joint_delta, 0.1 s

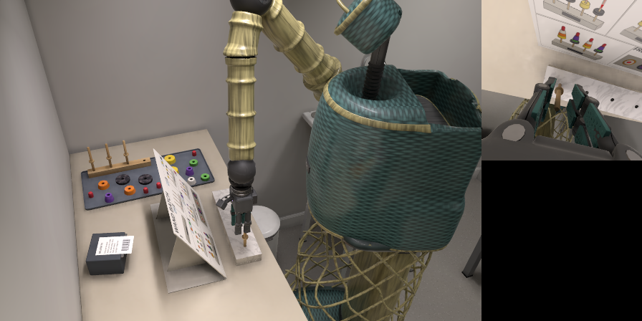R joints 144 -12 41 133 -53 -18 77, 416 90 1024, 0 1 -100, 25 -97 -1, 32. Torso joints 767. Base. Camera 453 1080 2058, -3 -79 -61, -100 3 1

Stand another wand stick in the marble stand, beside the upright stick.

R505554514496517447463500 B500500500
